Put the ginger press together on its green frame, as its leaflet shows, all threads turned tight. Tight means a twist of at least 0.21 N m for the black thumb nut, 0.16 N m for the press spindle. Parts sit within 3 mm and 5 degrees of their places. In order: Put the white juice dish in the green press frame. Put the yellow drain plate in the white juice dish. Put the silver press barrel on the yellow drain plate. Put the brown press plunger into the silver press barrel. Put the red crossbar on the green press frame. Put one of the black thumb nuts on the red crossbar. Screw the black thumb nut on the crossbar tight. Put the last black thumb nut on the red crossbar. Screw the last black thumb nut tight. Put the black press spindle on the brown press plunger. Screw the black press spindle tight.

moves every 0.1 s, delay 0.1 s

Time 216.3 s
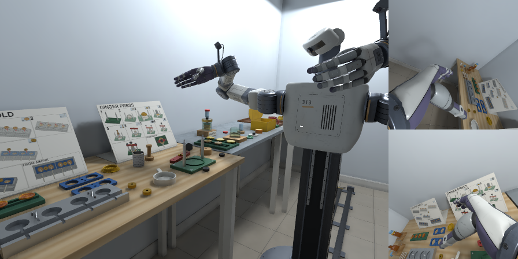C512 R490496512431539439435502576096t515488623i521606624m504606625r487607622l472604602e547508598 L570493387413534535534491593096t515512623i521394624m504394625r487393622l472396602e661546377

hold
R500498500 L500498500
R500492500e500492500 L500492500e500492500
R500484500e500483500 L500484500e500484500
R500476500e499477500 L500475500e499476500
R501471500e497475498 L501470500e498472499
R500472500e497476499 L500472500e498472499
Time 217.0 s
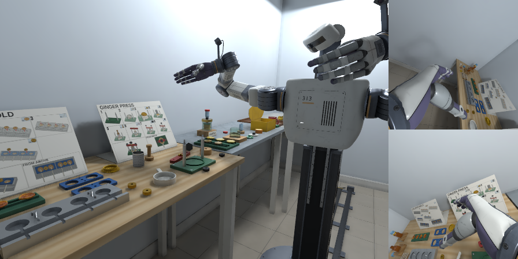C512 R490491512431539439435502576096t515488623i521606624m504606625r487607622l472604602e547503598 L569487387413534535534491593096t515512623i521394624m504394625r487393622l472396602e660540377

R500474500e499476499 L500475500e499474499
R500479500e500479500 L499480500e500479500
R500480500e501479500 L500480500e501480500
R500479500e500479500 L500479500e500479500
R500479500e500478500 L500480500e500480500
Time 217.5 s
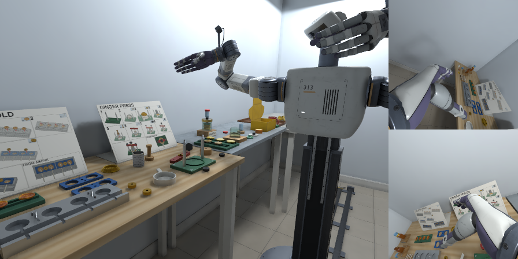C512 R490478512431539439435502576096t515488623i521606624m504606625r487607622l472604602e546492597 L569475387413534535534491593096t515512623i521394624m504394625r487393622l472396602e660528376

R500479500e500479500 L500480500e500480500
R500482500e501479501 L500482500e501482501
R500488500e504481502 L500487500e503486501
hold
hold
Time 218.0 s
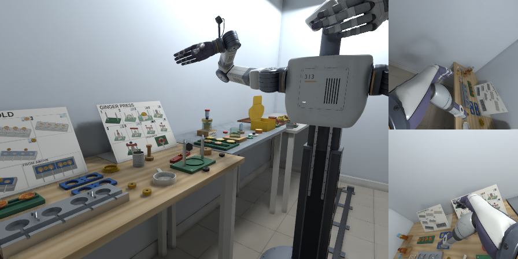C512 R490469512431539439435502576096t515488623i521606624m504606625r487607622l472604602e547482598 L569466387413534536534491593096t515512623i521394624m504394625r487393622l472396602e660519377

hold
hold
hold
hold
B501500497
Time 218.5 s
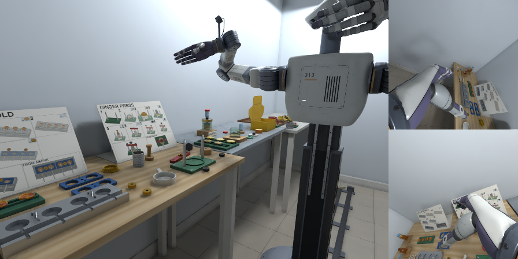C512 R490469512431539439435502576096t515488623i521606624m504606625r487607622l472604602e548481598 L569466387413534535534491593096t515512623i521394624m504394625r487393622l472396602e661519377

B504500490
B508500482
B511500474
B515500466
B518501459
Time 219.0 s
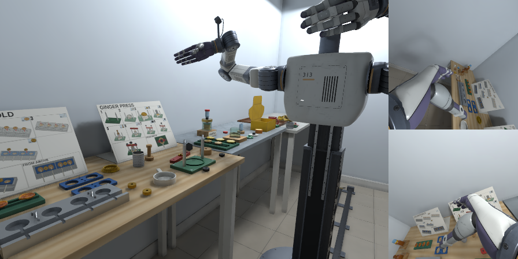C512 R488469518428539443439502579096t515488623i521606624m504606625r487607622l472604602e550481600 L561466389415534541540491591096t515512623i521394624m504394625r487393622l472396602e653519374

B522502452
B524503446
B528504439
B531506435
B534508429
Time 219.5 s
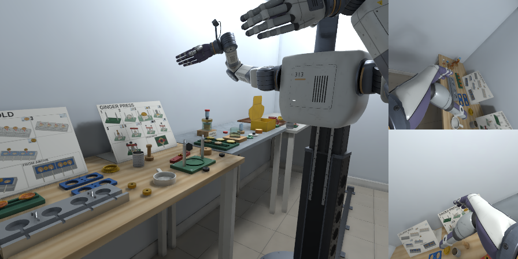C512 R487469538418539458456502590096t515488623i521606624m504606625r487607622l472604602e563481606 L533466396424534556557491582096t515512623i521394624m504394625r487393622l472396602e622519365

B537510424
B538513422
B539517418
B540519415
B540522413
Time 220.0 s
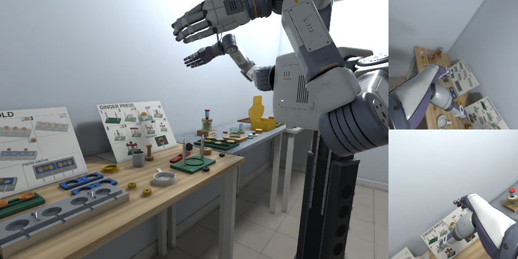C512 R493469560410539483483502598096t515488623i521606624m504606625r487607622l472604602e584481605 L497466412443534575578491562096t515512623i521394624m504394625r487393622l472396602e576519357

B538525414
B537527415
B535529415
B531530416
B529531417
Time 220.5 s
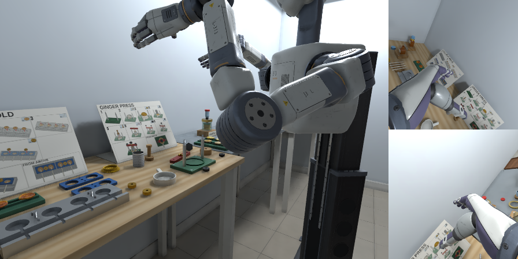C512 R512469577409539512514502599096t515488623i521606624m504606625r487607622l472604602e612481591 L469466434470534589593491535096t515512623i521394624m504394625r487393622l472396602e526519358

B525531421
B522531426
B519530429
B516528433
B512525439
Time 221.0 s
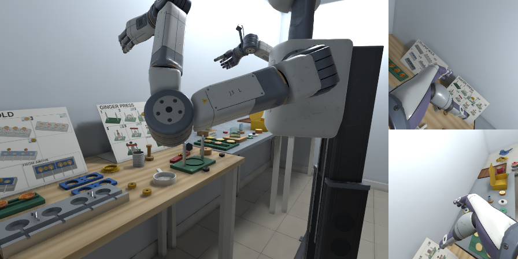C512 R537469582416539537541502591096t515488623i521606624m504606625r487607622l472604602e637481568 L457466456495534594599491508096t515512623i521394624m504394625r487393622l472396602e489519368

B510523445
B508521451
B506517459
B504514466
B503511473
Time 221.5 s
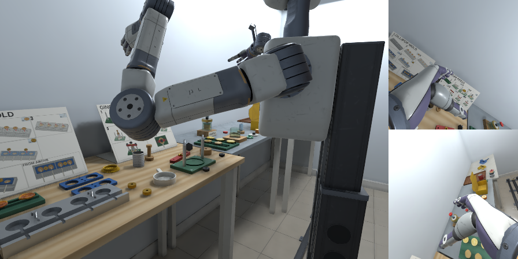C512 R556469580424539551557502582096t515488623i521606624m504606625r487607622l472604602e653481547 L455466472513534593599491490096t515512623i521394624m504394625r487393622l472396602e469519380

B502508481
B501504489
hold
hold
hold
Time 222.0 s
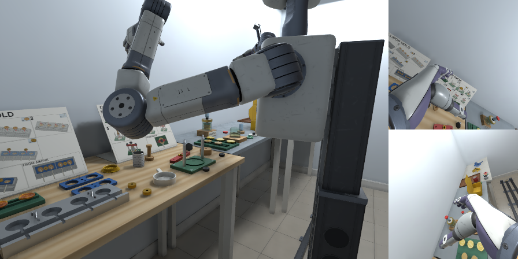C512 R562469580426539555561502579096t515488623i521606624m504606625r487607622l472604602e658481540 L456466476517534593598491485096t515512623i521394624m504394625r487393622l472396602e464519385

hold
hold
hold
Ri501500500r500495501
Rm501500500r500472499l501485506
Ri502500500m502500500r501440477l505454502
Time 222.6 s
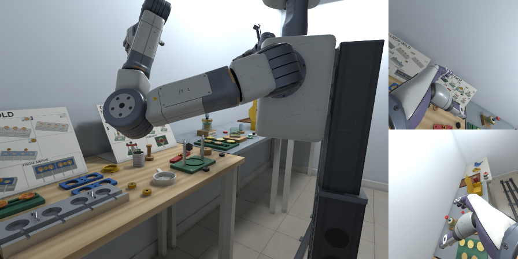C512 R562469580426539555561502579096t515488623i521606624m504606625r487605622l472604602e658481540 L456466476517534593598491485096t515512623i521394624m504394625r487393622l472396602e464519385

Rr502443452l507438477
Rr506470449l506455454
Rr502494471l504484459
Rr500500489
Rl501500495
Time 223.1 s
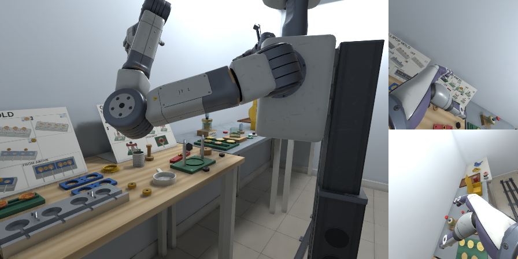C512 R562469580426539555561502579096t515488623i523606624m506606625r490540569l478538566e658481540 L456466476517534593598491485096t515512623i521394624m504394625r487393622l472396602e464519385

Rl501501498 L498500495
L492500483
L485500470
L480500460
L479500458
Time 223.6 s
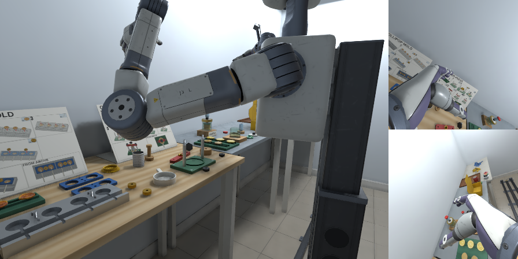C512 R562469580426539555561502579096t515488623i523606624m506606625r490540566l479539560e658481540 L452466469517534593598491485096t515512623i521394624m504394625r487393622l472396602e465520377

L482500464
L488500476
L494500488
hold
hold
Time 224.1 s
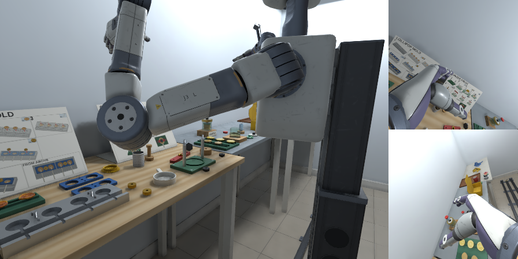C512 R562469580426539555561502579096t515488623i523606624m506606625r490540566l479539560e658481540 L446466456517534593598491485096t515512623i521394624m504394625r487393622l472396602e467522369

hold
hold
R499500500
R497499501501498499500
R493499502503496498500
R488498502505494496500
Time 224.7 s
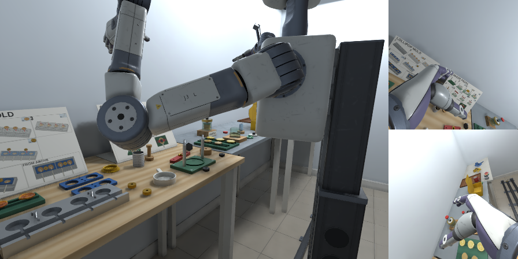C512 R561469580426539554559500581096t515488623i523606624m506606625r490540566l479539560e658481541 L446466456517534593598491485096t515512623i521394624m504394625r487393622l472396602e467522369

R483497502506492494500e494503509
R478496503508489492500e492505511
R473496503511487491500e491506512
R469495502514485490500e490505512
R466495500516483488500e488504512
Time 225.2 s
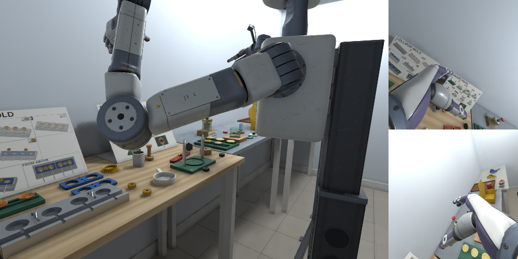C512 R551468581422541547545483588096t515488623i523606624m506606625r490540566l479539560e655482544 L446466456517534593598491485096t515512623i521394624m504394625r487393622l472396602e467522369

R462494498519482486500e486506515
R458495496523481484500e483507517
R455496493526480483500e482509518
R453497490530479482500e481508517
R452499486533479482500e479508517
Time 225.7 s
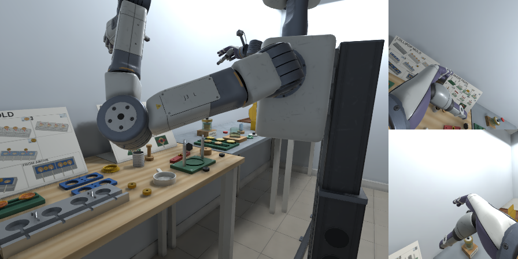C512 R532465578420546538508445583096t515488623i523606624m506606625r490540566l479539560e647485552 L446466456517534593598491485096t515512623i521394624m504394625r487393622l472396602e467522369

R450501480538479481500e477508518
R449504475542479481500e474508518
R449508470546479481500e472508517
R450511465550479482500e470509517
R451515459554480484500
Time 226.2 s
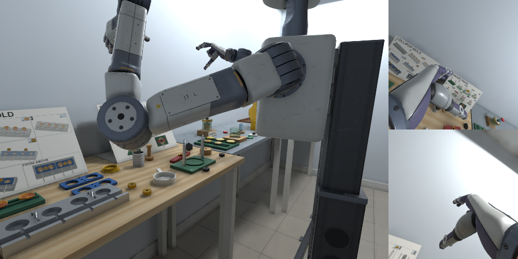C512 R508467567420544542464410525096t515488623i523606624m506606625r490540566l479539560e635489560 L446466456517534593598491485096t515512623i521394624m504394625r487393622l472396602e467522369

R452517452558479487500
R454521445561479491500
R457523438564478495500e460510514 Le500499500
R462527433566478499500
R468530428568476503500
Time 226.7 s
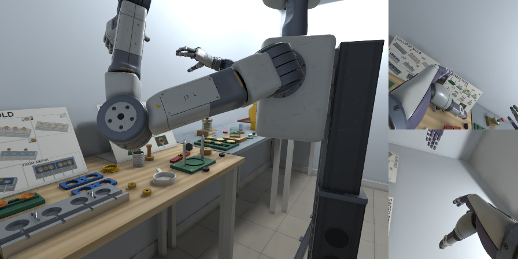C512 R486475541410512542459443429096t515488623i523606624m506606625r490540566l479539560e617495568 L446466456517534593598491485096t515512623i521394624m504394625r487393622l472396602e467522369

R473537424569475507500
R480542423568473512500
R487547423567471516500e452509503
R494552424566468519500e452506501
R500554427565466523500e450501498
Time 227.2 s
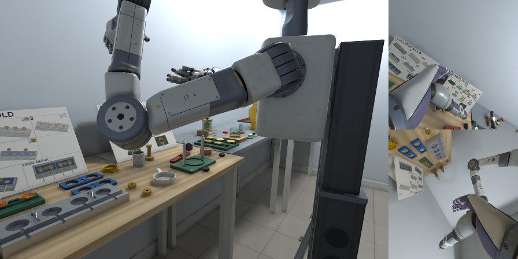C512 R476496498408468479502553415096t515488623i523606624m506606625r490540566l479539560e590499571 L446466456517534593598491485096t515512623i521394624m504394625r487393622l472396602e467522369

R505553432562464526500
R507550437560462529500
R508547443557460531500
R508545450555459533500
R507543459553459533500
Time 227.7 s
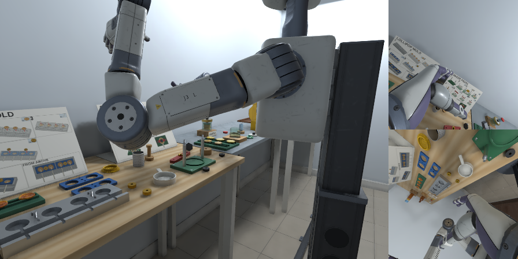C512 R481518468454487412491599489096t515488623i523606624m506606625r490540566l479539560e570500567 L446466456517534593598491485096t515512623i521394624m504394625r487393622l472396602e467522369

R504541468550459532500
R501538477548460530500
R498535484546461528500e456487476
R495530491543464525500e461489475
R492526495540467523500e466490476
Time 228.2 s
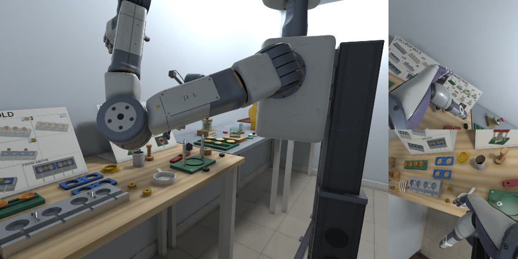C512 R484540456507552415433565535096t515488623i523606624m506606625r490540566l479539560e548494557 L446466456517534593598491485096t515512623i521394624m504394625r487393622l472396602e467522369

R490520498537470521500e469489475
R488515500535473519500e473489477
R487510501532476516500e475490476
R487507502529479514500e480491480
R488503502525482512500e483491481
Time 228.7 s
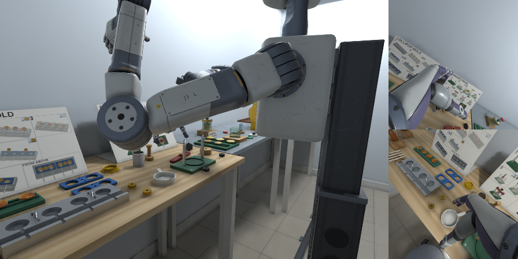C512 R479550457512593465404520520096t515488623i523606624m506606625r490540566l479539560e533489545 L446466456517534593598491485096t515512623i521394624m504394625r487393622l472396602e467522369

R490501502521485510500e486494483
R491499501517488508500e489496487
R493499501513491507500e492496490
R495499500509494505500e494498492
R497499500506497503500
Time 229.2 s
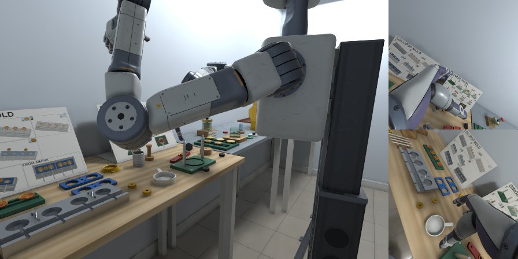C512 R474550459501600496400501502096t515488623i523606624m506606625r490540566l479539560e527486538 L446466456517534593598491485096t515512623i521394624m504394625r487393622l472396602e467522369

hold
hold
hold
R500511501494500500500t500501500m500499500
R500524502489500500500
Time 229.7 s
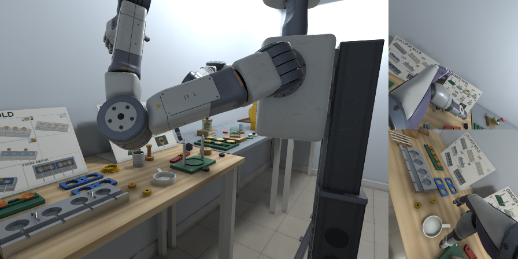C512 R474550459500600500400500500096t515488623i523606624m506606625r490540566l479539560e526486537 L446466456517534593598491485096t515512623i521394624m504394625r487393622l472396602e467522369

R500538503487500500500
R500543502489500500500
R500545500498500500500
R500544498508500500500
R500538496512500500500
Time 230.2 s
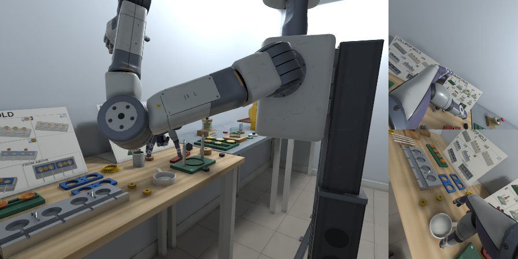C512 R474570459500599490400500500096t515489623i523606624m506606625r490540566l479539560e529502540 L446466456517534593598491485096t515512623i521394624m504394625r487393622l472396602e467522369

R499531497510500500500
R500526499506500500500
R500522500
R501514501501500500500
R500506500
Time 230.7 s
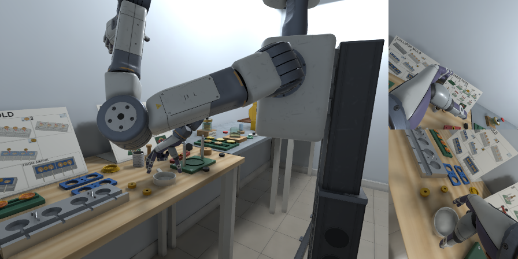C512 R473582459500600499400500500096t515489623i523606624m506606625r490540566l479539560e525507534 L446466456517534593598491485096t515512623i521394624m504394625r487393622l472396602e467522369

hold
hold
hold
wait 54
R500508500
R500515500t500510501i500493501m500495500
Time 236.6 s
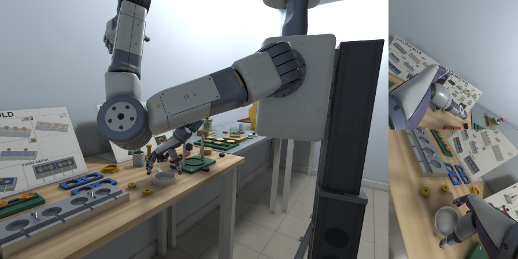C512 R473583459500600500400500500096t515489623i523606624m506606625r490540566l479539560e525508534 L446466456517534593598491485096t515512623i521394624m504394625r487393622l472396602e467522369

R500514500i500492501
Rt500508501i500493501m500495500
Rt500502500i501495500m500495500
Ri500495500m500495500
Ri500501500m500495500
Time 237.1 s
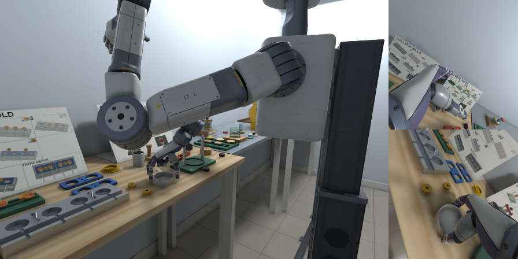C512 R473587459500600500400500500085t515498624i524597626m506599625r490540566l479539560e525510533 L446466456517534593598491485096t515512623i521394624m504394625r487393622l472396602e467522369

Rm500495500
Rt500503501i500499500m501500500
Rt500512501i500494500m500497500r500500499l500500499
Rt500520501i500490501m500493500r500500497l500500497
R500498501500501500500t500524500i499489501m500489500
R500485502500503500500i499488501r500500497l501500497
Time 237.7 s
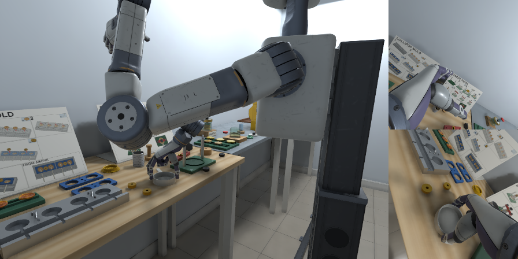C512 R473587459500600500400500500081t515500624i524595625m506596625r490540564l479539558e525510533 L446466456517534593598491485096t515512623i521394624m504394625r487393622l472396602e467522369

R501470503500506500500t501522500m500488500r500500497
R503460504500512500500l501500498
R505460506500517500500r500500497l500500498
R505461508500520500500
R505462508500521500500r499500497l500500498
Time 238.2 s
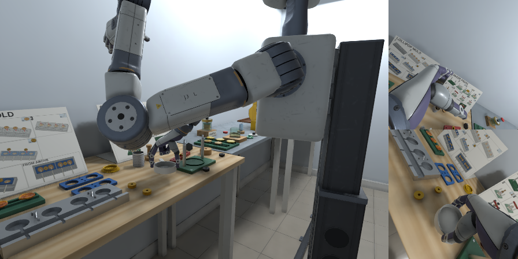C512 R475572461500600499402500518080t515500624i524595625m506595626r491540560l479540554e525503534 L446466456517534593598491485096t515512623i521394624m504394625r487393622l472396602e467522369

R505462509501521499500
R505462508501521499500r500501498l500501498
R505462508501521500500
R505462508500521500500
R505462509500521500500t502522500r499501499l500501499e495478493 Le500501500
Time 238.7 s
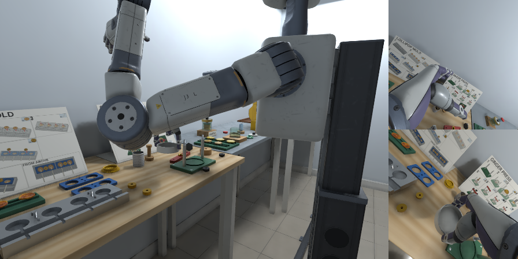C512 R477556465500600500412500548080t515500624i524595625m506595626r490540557l479540552e523496532 L446466456517534593598491485096t515512623i521394624m504394625r487393622l472396602e467522369

R504461509500521499500e496465491
R505462508501521499500e497455489
R505462508501521499500r500502500e500450488
R505462508500521500500e504449488
R505462509500521500500e507450487
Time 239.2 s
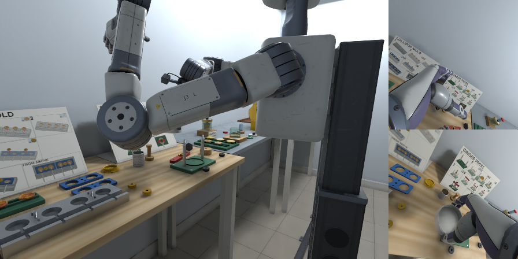C512 R479538469500600500434501575080t516500624i524595625m506595626r490541556l478541551e522479528 L446466456517534593598491485096t515512623i521394624m504394625r487393622l472396602e467522369

R506466511500521500500e511451488
R508470514500521499500e514454489
R511478519500521500500e517458493
R515484523500521500500e519464498
R518491528501521500500e520472503
